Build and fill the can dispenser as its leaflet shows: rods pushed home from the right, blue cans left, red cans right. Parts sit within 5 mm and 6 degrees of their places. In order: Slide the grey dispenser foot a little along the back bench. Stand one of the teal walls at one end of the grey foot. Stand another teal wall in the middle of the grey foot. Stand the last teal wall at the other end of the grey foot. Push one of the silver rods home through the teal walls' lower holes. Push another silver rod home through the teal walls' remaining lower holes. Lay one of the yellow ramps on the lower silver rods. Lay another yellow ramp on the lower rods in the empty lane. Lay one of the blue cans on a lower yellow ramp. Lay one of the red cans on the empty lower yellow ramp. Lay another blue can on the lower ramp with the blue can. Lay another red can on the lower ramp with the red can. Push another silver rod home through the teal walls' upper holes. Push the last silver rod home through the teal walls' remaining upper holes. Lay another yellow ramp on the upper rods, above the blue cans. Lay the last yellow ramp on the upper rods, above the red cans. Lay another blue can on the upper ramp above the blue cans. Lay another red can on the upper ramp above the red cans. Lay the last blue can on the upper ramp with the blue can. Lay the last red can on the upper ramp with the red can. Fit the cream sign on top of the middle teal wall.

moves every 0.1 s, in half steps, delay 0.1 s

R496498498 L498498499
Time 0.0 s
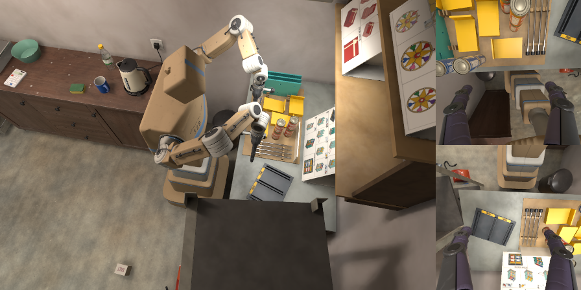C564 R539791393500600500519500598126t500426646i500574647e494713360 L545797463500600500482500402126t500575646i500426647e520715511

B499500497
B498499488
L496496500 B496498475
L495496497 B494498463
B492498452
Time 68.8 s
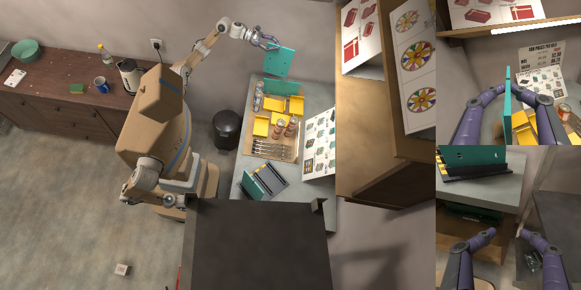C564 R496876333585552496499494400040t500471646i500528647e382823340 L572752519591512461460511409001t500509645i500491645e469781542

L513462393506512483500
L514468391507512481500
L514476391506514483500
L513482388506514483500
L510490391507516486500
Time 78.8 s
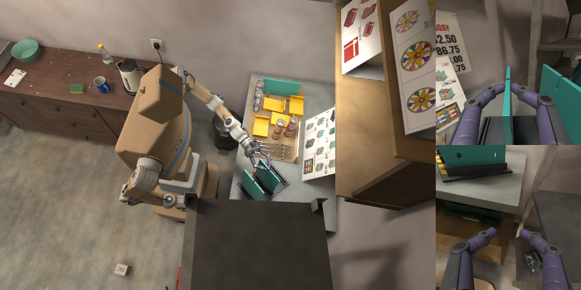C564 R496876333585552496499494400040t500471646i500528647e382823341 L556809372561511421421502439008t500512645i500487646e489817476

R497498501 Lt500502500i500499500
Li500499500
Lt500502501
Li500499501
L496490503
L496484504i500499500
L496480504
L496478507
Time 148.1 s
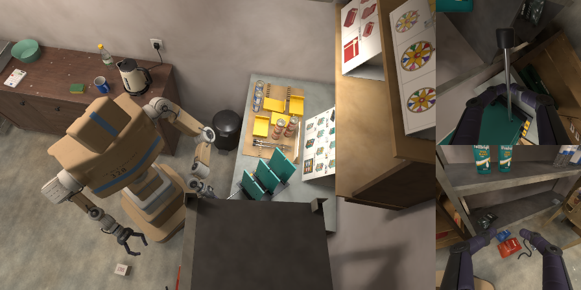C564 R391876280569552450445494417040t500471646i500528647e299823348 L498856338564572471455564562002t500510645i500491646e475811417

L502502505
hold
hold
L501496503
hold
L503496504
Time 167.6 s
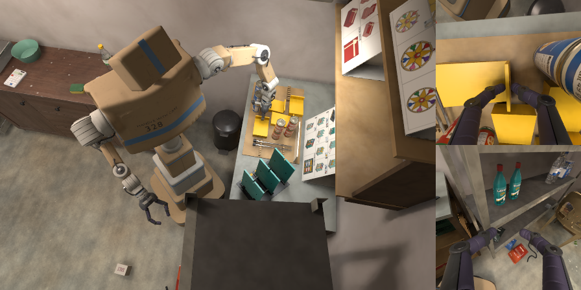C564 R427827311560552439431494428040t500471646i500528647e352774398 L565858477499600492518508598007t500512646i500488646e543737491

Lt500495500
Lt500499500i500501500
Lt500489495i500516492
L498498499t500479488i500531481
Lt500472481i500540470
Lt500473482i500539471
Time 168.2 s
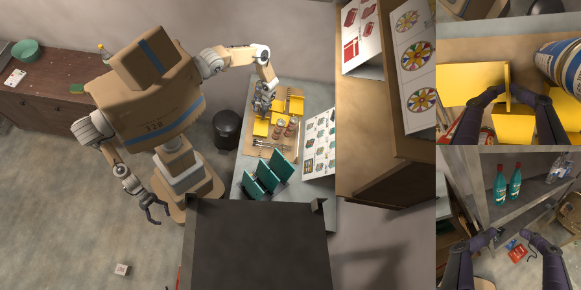C564 R427827311560552439431494428040t500471646i500528647e352774398 L565858477499600492518508598000t500508645i500491646e543737491

L497494501t500473483i500540472
L497478501
L497462501
L498452499
L498448499
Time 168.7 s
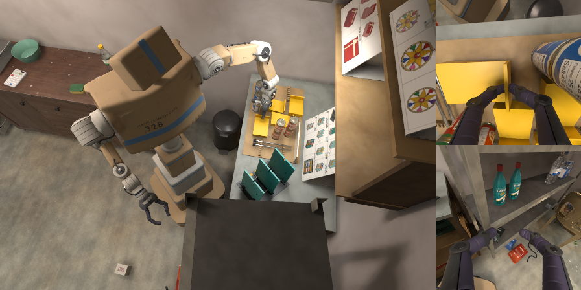C564 R427827311560552439431494428040t500471646i500528647e352774398 L565853477499600492518508598000t500507645i500491646e543733492

L498456499
L498466499
hold
L498492499
hold
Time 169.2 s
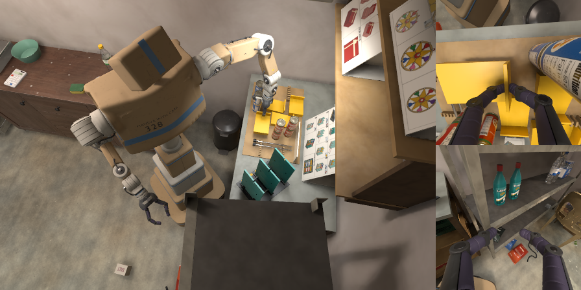C564 R427827311560552439431494428040t500471646i500528647e352774398 L565845477499600492518508598000t500507645i500491646e545724494

hold
L490488479500494500500
L484480456498486499500
L478480433496480500500t500474484i500540470
L473484419492476503500
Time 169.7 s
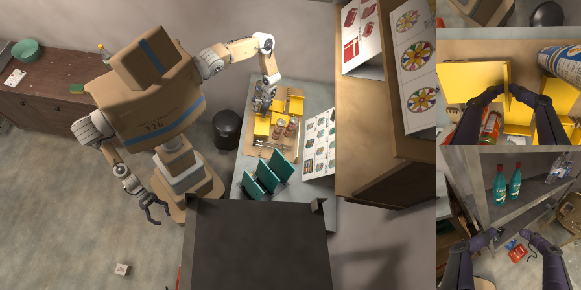C564 R427827311560552439431494428040t500471646i500528647e352774398 L563843471500600491512509599000t500507645i500491646e546722494

L468488417487470503500
L463492421484468501500
L456494427485468499500
L450496430486468497500
L440500428486470497500
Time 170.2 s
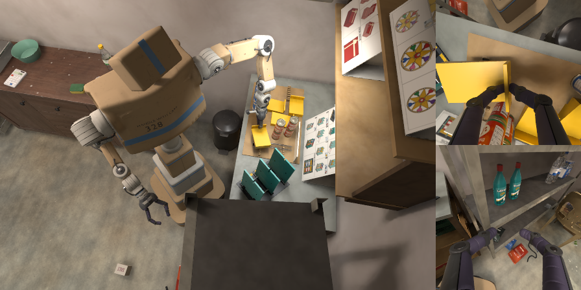C564 R427827311560552439431494428040t500471646i500528647e352774398 L554841450504598480485520597000t500507645i500491646e546725493

L431502423487472500500
L434506422492476503500
L440508423497478505500
L461508436507478504500
L482506455514480503500
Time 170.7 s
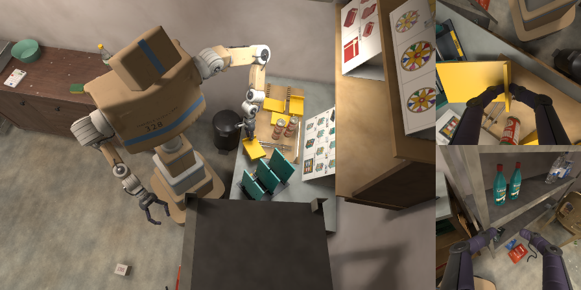C564 R427827311560552439431494428040t500471646i500528647e352774398 L539843430507597476462525589000t500507645i500491646e543737490

L496504473513486500500
L499500484511490501500
L501498494
L499496497503498499500
hold
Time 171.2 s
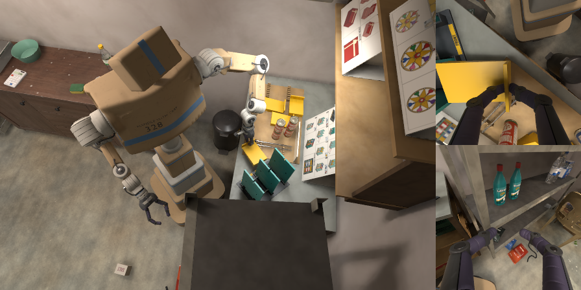C564 R427827311560552439431494428040t500471646i500528647e353774398 L538845425508599485453517587000t500507645i500491646e542746483

hold
hold
hold
L499498497498502499500
L502500492496502498500
L506498487
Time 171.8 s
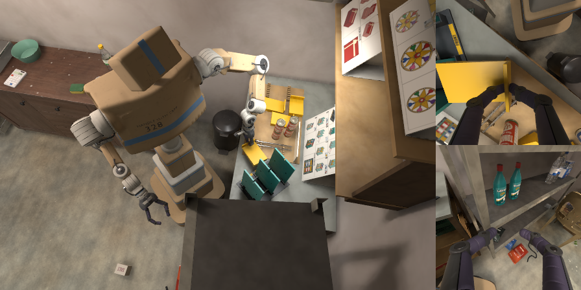C564 R427827311560552439431494428040t500471646i500528647e353774398 L539845425509598485454517587000t500507645i500491646e542746482

L511496483498500499500
L512496486
L512496490
L511496496
L507496495
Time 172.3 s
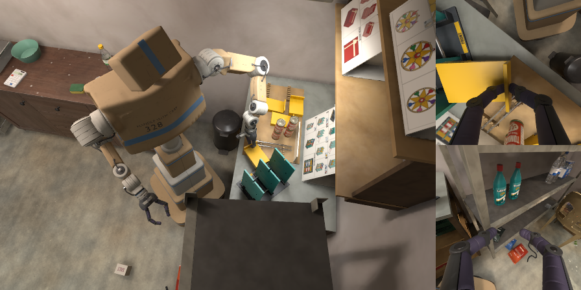C564 R427827311560552439431494428040t500471646i500528647e353774398 L542845421509598484454518587000t500507645i500491646e543747481

L506496487498498499500e504500487
L504496479498494499500
L500496473500490500500
L498498468500486500500
L504498462501486498500
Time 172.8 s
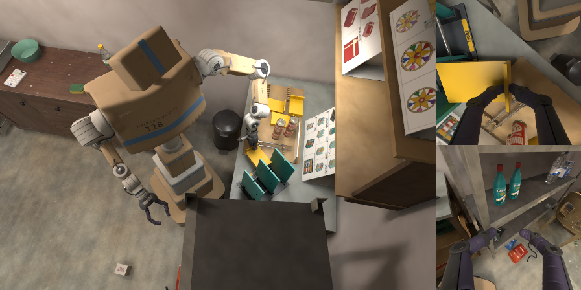C564 R427827311560552439431494428040t500471646i500528647e353774398 L544845416510598484449519584000t500507645i500491646e543749477

L510496453501486498500t500475484i500541469
L521496444500490500500
L535498439
L545500433
L545500433
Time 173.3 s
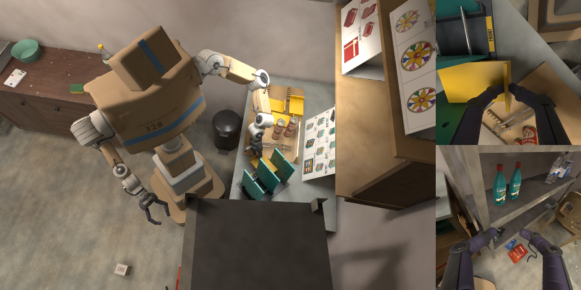C564 R427827311560552439431494428040t500471646i500528647e353774398 L550846402511598485442518580000t500507645i500491646e543754465

L542500438499498497500
L537502445
L524508465
L509514487
L500516500
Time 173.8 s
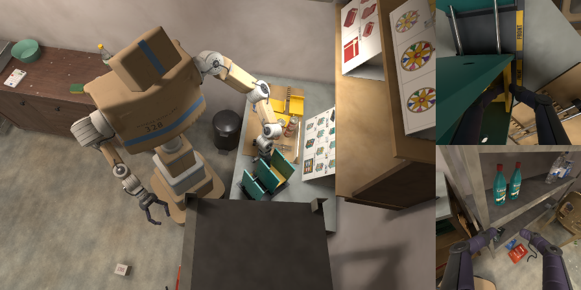C564 R427827311560552439431494428040t500471646i500528647e352774398 L560848389511598486442518579000t500507645i500491646e542757450

L496514504
L496508504
hold
hold
Lt500479488i500536475
